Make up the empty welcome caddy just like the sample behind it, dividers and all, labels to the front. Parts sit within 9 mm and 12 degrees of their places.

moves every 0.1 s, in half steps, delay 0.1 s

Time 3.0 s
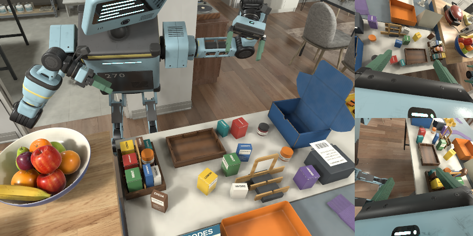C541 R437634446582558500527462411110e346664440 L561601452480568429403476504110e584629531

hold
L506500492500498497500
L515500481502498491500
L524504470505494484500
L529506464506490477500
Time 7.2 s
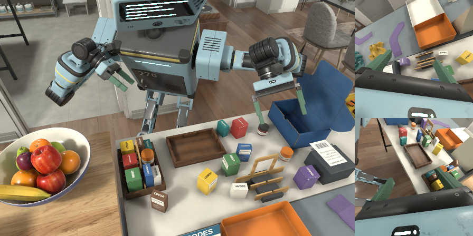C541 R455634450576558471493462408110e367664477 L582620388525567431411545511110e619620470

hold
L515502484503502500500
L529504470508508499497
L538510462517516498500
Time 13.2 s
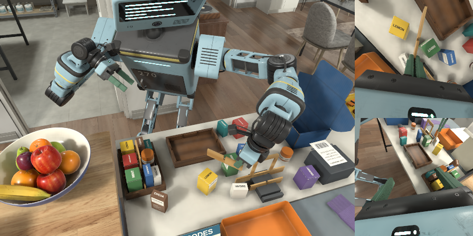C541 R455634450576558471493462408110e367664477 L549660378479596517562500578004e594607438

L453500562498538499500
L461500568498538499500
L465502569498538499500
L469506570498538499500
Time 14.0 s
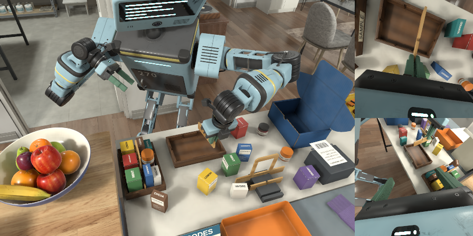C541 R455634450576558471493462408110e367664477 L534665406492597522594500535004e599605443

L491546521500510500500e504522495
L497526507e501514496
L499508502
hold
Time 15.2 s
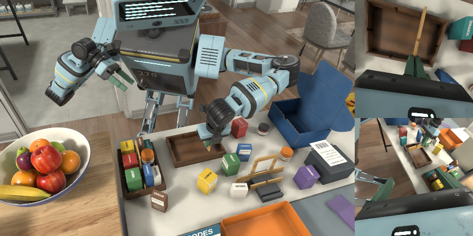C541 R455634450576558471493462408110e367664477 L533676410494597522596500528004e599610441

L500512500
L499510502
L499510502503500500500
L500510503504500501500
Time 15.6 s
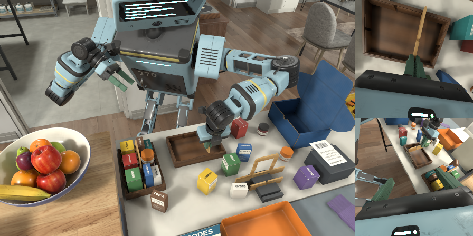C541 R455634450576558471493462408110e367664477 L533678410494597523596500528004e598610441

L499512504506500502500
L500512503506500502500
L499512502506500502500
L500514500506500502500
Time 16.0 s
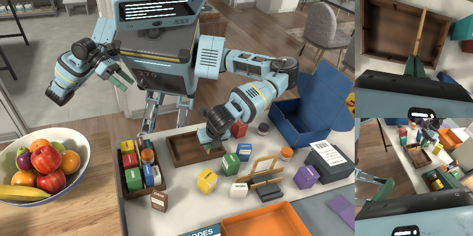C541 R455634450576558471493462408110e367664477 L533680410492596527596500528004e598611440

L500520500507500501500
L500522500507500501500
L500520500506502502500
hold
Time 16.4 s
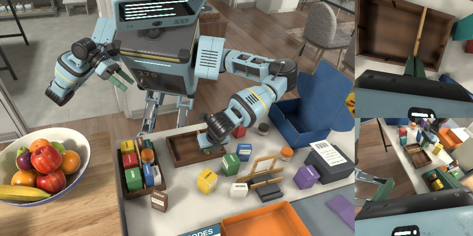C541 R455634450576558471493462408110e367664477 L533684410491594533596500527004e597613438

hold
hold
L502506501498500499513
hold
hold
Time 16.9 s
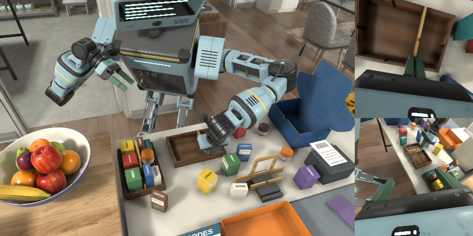C541 R455634450576558471493462408110e367664477 L533684410491594533596500527004e597613438

hold
L498494499
L498476499
L500454500
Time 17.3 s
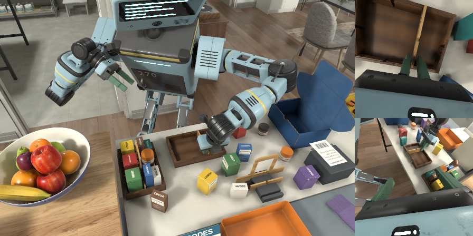C541 R455634450576558471493462408110e367664477 L533684411491594532596500527017e597612439

L503426500500494500500e509480515
L504404498497488498500e509474517
L508400493494480495500e511470522
L512404492491472493503e511472522
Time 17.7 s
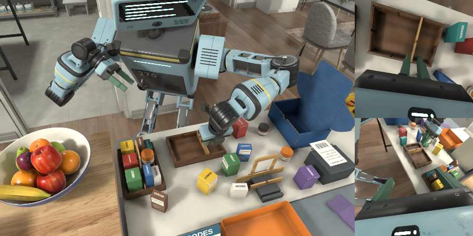C541 R455634450576558471493462408110e367664477 L533667410490595529594499533017e599606443

L519414489488468490500
L524420486483468489503
L531426484480468489500
L536432480479468491500
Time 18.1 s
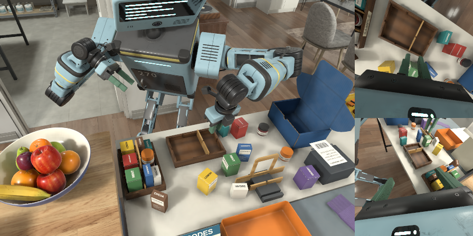C541 R455634450576558471493462408110e367664477 L538648407492598516583498555020e602601448

L546438475481470492500
L552444473481470492504
L562452470481468495500
L570462467481468498500
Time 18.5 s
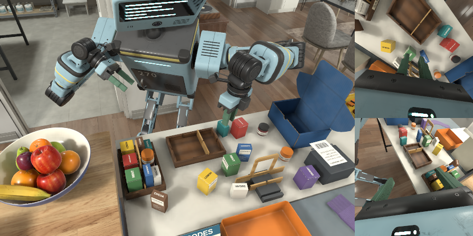C541 R455634450576558471493462408110e367664477 L548634401496600499568504574024e606599454

L578474463483466502500
L584482462488466506504e523528519
L586494463493466509500
L583506464498464512500
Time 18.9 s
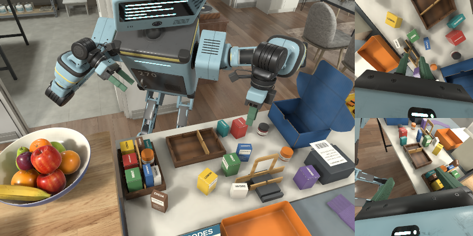C541 R455634450576558471493462408110e367664477 L566629393495599487546514588028e611605459

L580512464502466514500
L577522467505468517503
L571534472508470519500
L562544473511470519500
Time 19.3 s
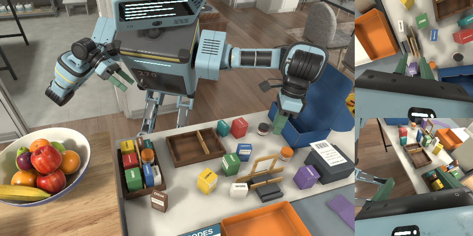C541 R455634450576558471493462408110e367664477 L584633386486598487520515597031e613609461

L554556477512470517500
L546564481512470517500
L538574484512468517500
L528582487510468516500
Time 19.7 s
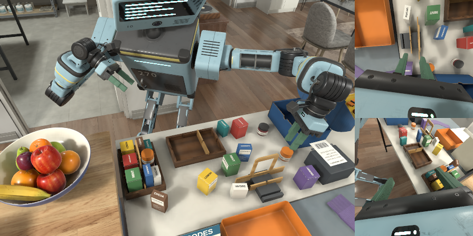C541 R455634450576558471493462408110e367664477 L595645381474596492495507600031e614613460

L522592489507470513500
L515594491505474509500
L508578496503484505500
L503556500e505520504
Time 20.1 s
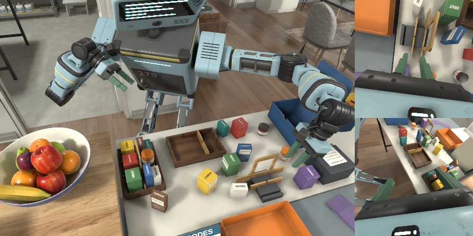C541 R455634450576558471493462408110e367664477 L599665379468594492474500597031e615618461

L500528500500498500500e503516502
L500508500
hold
hold
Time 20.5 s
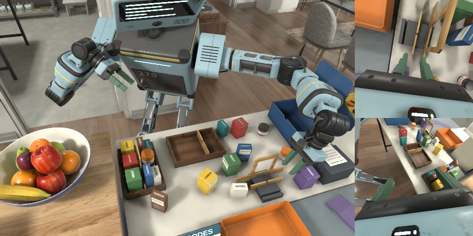C541 R455634450576558471493462408110e367664477 L599671379467594491472499596031e615620461

L495510496497500500500
L489524494
L485540493
L481548492
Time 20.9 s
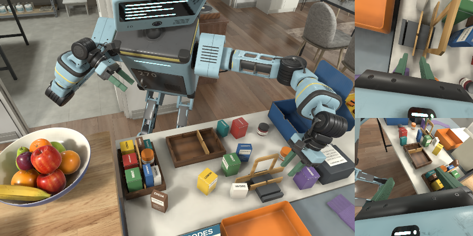C541 R455634450576558471493462408110e367664477 L598674378467594490472500596031e615621460

L484546495
L487536497
L490528497
L493520497
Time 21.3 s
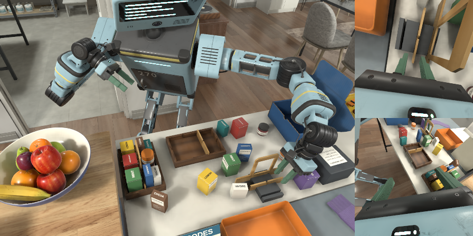C541 R455634450576558471493462408110e367664477 L595684377467594490472500596031e614622459

L496510499
hold
hold
L500500500499500502468
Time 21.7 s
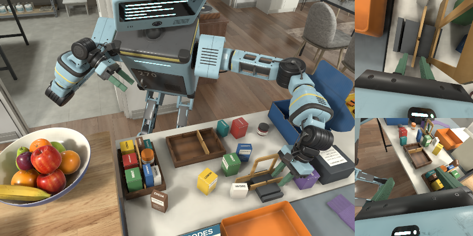C541 R455634450576558471493462408110e367664477 L594686377467594490472500596031e614622458

hold
hold
hold
hold
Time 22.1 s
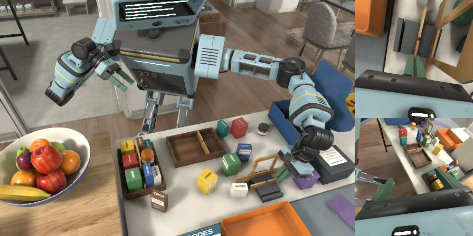C541 R455634450576558471493462408110e367664477 L594686377467594490472501596004e614622459

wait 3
L500478500
L500454500
L500428500
L500410500
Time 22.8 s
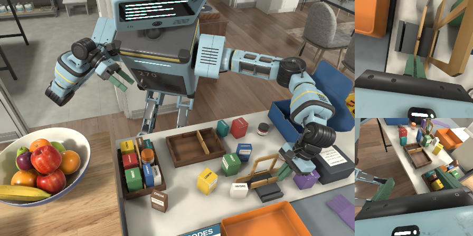C541 R455634450576558471493462408110e367664477 L594679377467594490472501596004e615620460

L500400500
L499396502
L492398504501502498500
L481406508501506498500
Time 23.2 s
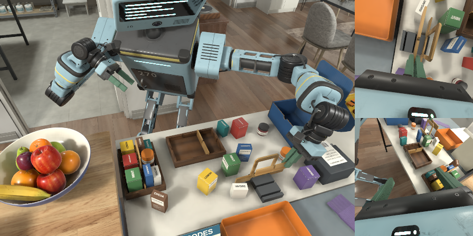C541 R455634450576558471493462408110e367664477 L594659377467594489472501596004e614616459

L456432516501518498500e491480493
L433462523501530498500e492488491
L429484525501534498500e493492492
L430494526500536497500
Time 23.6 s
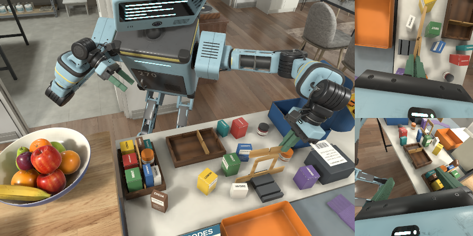C541 R455634450576558471493462408110e367664477 L583644381467594496488501599004e612611457

L433500526500538497500
L433500523501538498500
L433502523501536498500
L433504526500536497500
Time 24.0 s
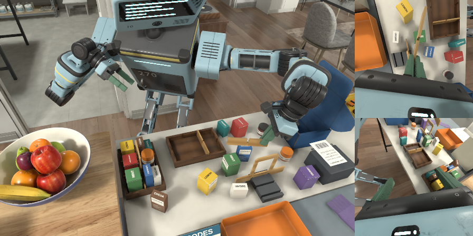C541 R455634450576558471493462408110e367664477 L568643387469595505517500599004e609608455

L433506526498536499500
L434508524498536499500
L434510524500536497500
L436510523500536497500e477492474
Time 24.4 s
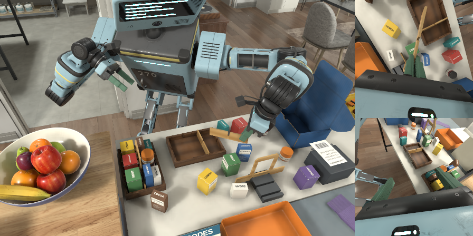C541 R455634450576558471493462408110e367664477 L555645392473596511540501591004e607606452

L436512523498536499500
L436514523498536499500
L436516523498536499500
L438522523498536499500
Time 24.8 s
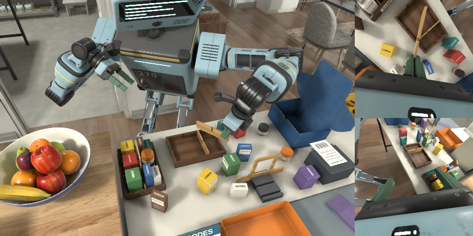C541 R455634450576558471493462408110e367664477 L539648398480596518567500574004e600602445

L441528522498536499500
L443532521498536499500
L447538519498536499500
L451546517498536499500
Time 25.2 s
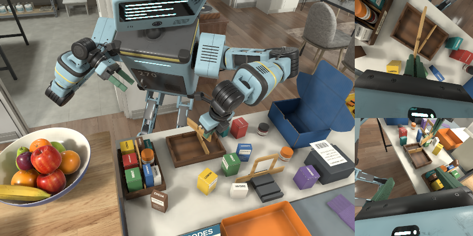C541 R455634450576558471493462408110e367664477 L526654402486597522585500553004e592600439

L459556513498534499500e470514471
L466564511498530499500e474522472
L479560507497520500500
L490548503497510500500
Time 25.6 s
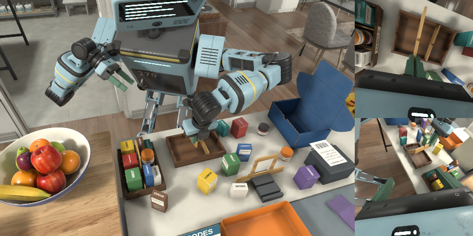C541 R455634450576558471493462408110e367664477 L517667405493597523595500531004e586604433

L498528503500504500500
hold
hold
hold
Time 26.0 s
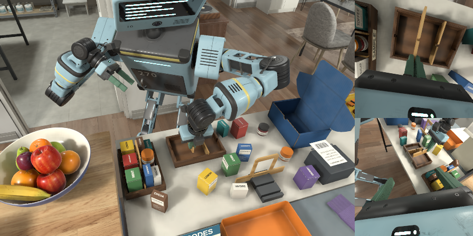C541 R455634450576558471493462408110e367664477 L517672406493597523596500528004e585605432

L500504500
L500508500
L500510500
L500510503
L500510503
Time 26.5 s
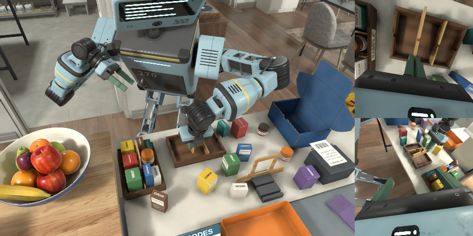C541 R455634450576558471493462408110e367664477 L517674406493597523596500528004e585606432

L500512500
L501512498
L500512500
L499510502502498501500
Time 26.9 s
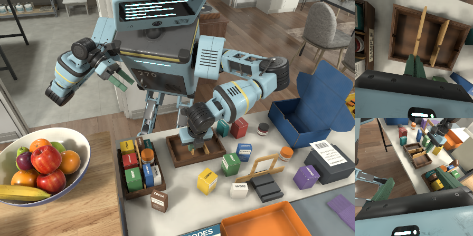C541 R455634450576558471493462408110e367664477 L517676406493597523596500528004e585606432

L499510502
L499510502504500501500
L499510502506500502500
L499510502506500502500
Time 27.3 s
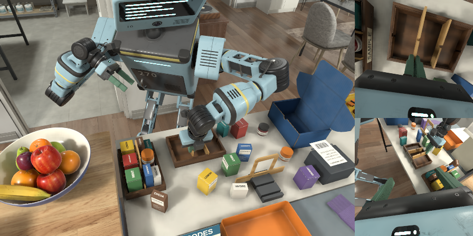C541 R455634450576558471493462408110e367664477 L517678406493597525596500528004e585607431

L499512504506500502500
L500516503506500502500
L499520502506500502500
L500522500507500501500
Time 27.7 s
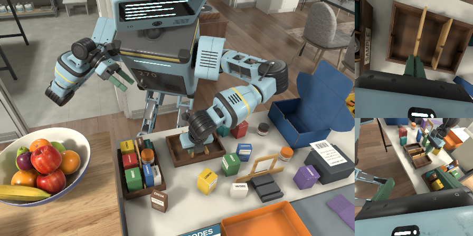C541 R455634450576558471493462408110e367664477 L517681406491595529596501528004e585609430

L500520500507500501500
L500512500
L500504500
hold
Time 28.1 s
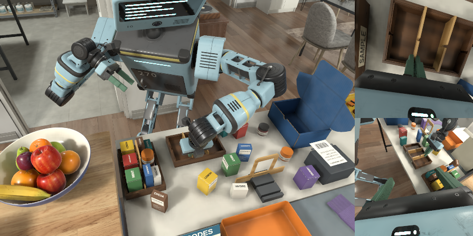C541 R455634450576558471493462408110e367664477 L517685406490594534596500528004e584611429

hold
L500502500500500500513
hold
L500500500
hold
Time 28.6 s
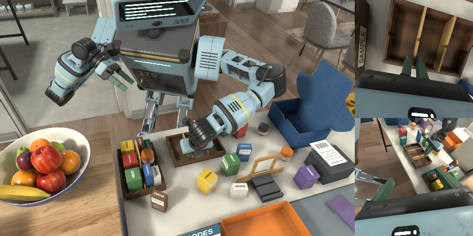C541 R455634450576558471493462408110e367664477 L517685406490594534596500528017e583611429

L500488500
L500472500
L502450497493500499500
L509432495485500496500e518472519
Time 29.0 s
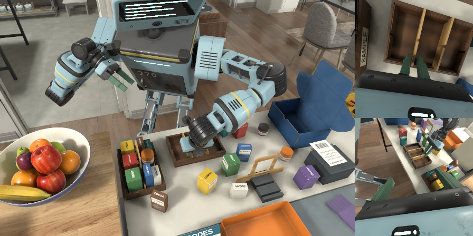C541 R455634450576558471493462408110e367664477 L517680406490594533596500529017e584608430

L520428491478500495500
L534440483471500495500
L544452477467500494500
L555462472465498493500
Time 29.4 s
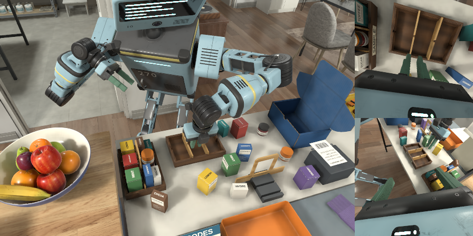C541 R455634450576558471493462408110e367664477 L522666403493599514596502528017e592603438

L564472472465498493500
L567480471465500493500
L567486471467500494500e547522543
L565490470468500492500e546528542
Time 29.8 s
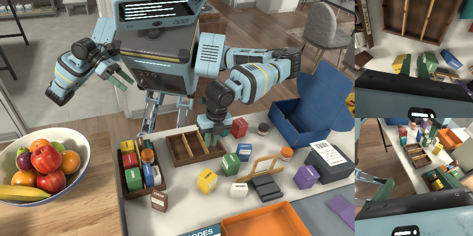C541 R455634450576558471493462408110e367664477 L536660396498599487596505528017e603605448

L560494473472500493500e538532536
L549496480483498496500
L533500488491498498500
L515500494
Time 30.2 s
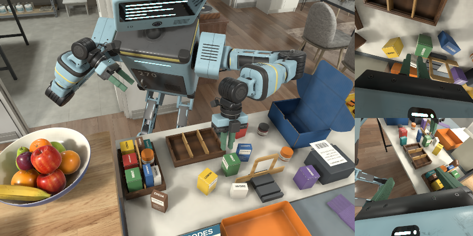C541 R455634450576558471493462408110e367664477 L548659391502595470596507528017e609610454

hold
hold
hold
R500492500e496488502 L500492500e498482503
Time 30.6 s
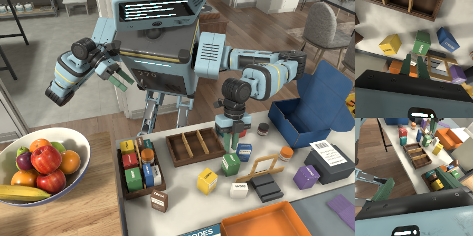C541 R455634450576558471493462408110e367664477 L549659391502595469596507527017e610610454

R500480500e491472505 L500480500e497460507
R499468502e490460510 L500466500e495442509
R500458503e493450509 L500456500498500499500e495432509
R500448500497500500500e492442507 L500446500e494426511
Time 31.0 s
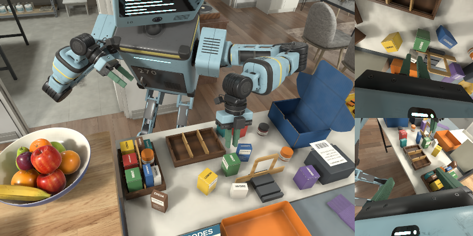C541 R455627451576558471493462408110e365655478 L549652391502595469596507527017e609599456

R500448500e493442505 L500446500499500502500e493428512
R500452500e495448506 L500452500e494436511
R500456500e498452509 L499458502e494438508
R500462500e497456513 L500462500e492440507
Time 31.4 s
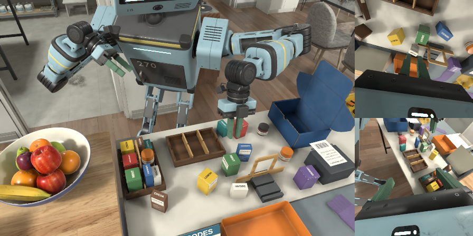C541 R455617451576558470494461408110e365646479 L549642391502595468596508527017e607587458

R502462501e497454513 L500460500e492440507
R500458503e497452513 L500456500e491438508
R499460502e498454516 L500458500e491438508
R500462500e498456519 L499462502498500499500e491438508
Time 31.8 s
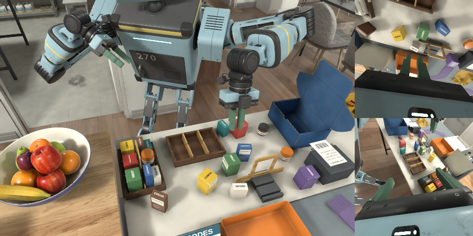C541 R455608451576558470494461408110e364635482 L549632391502595468596508527017e606573459

R500460500499500502500e499452520 L500458500e490434510
R500458500e498450524 L502458501e487430510
R500458500500500500500e498448529 L500458500e483426512
R500462500e498450532 L500462500e478428511
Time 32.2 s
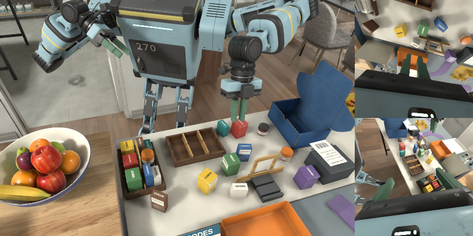C541 R455599451576558470494461408110e364624486 L549623391502595468596507527017e603559462

R498470499501500498500e500456536 L500472500502500501500e478434508
R500484497503500500500e501466537 L498486499503500500500e476444504
R499498494503500500500e500484523 L498502499e480468497
R498506496 L500510500503500500500e490490497
